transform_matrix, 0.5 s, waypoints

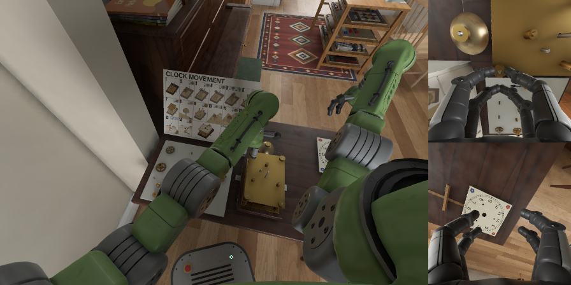R 461 -594 205, 0 0 -100, 100 0 0, 69, tips 18 -43 146, 18 43 147, -18 43 147, -18 -43 147. L 455 -235 113, 0 0 -100, -90 43 0, 13, tips 19 14 146, 18 -15 146, -18 -4 146, -18 5 145. Base. Camera 103 -19 743, 55 -12 -82, -21 -98 0
right matrix: 0.000 1.000 0.000 0.461 1.000 0.000 0.002 -0.594 0.002 0.000 -1.000 0.205; gripper: 0.069; thumb: 0.018 -0.043 0.146; index: 0.018 0.043 0.147; middle: -0.018 0.043 0.147; ring: -0.018 -0.043 0.147
left matrix: -0.429 -0.904 -0.003 0.455 -0.904 0.429 0.003 -0.235 -0.001 0.004 -1.000 0.113; gripper: 0.013; thumb: 0.019 0.014 0.146; index: 0.018 -0.015 0.146; middle: -0.018 -0.004 0.146; ring: -0.018 0.005 0.145
base: 0.000 0.000 0.000

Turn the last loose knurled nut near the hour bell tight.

right matrix: 0.000 1.000 0.000 0.461 1.000 0.000 0.003 -0.594 0.003 0.000 -1.000 0.204; ring: -0.018 -0.044 0.147
left matrix: -1.000 0.030 -0.001 0.466 0.030 1.000 -0.003 -0.252 0.001 -0.003 -1.000 0.113; gripper: 0.000; thumb: 0.019 -0.018 0.126; index: 0.018 0.029 0.114; middle: -0.018 0.039 0.109; ring: -0.018 -0.036 0.111
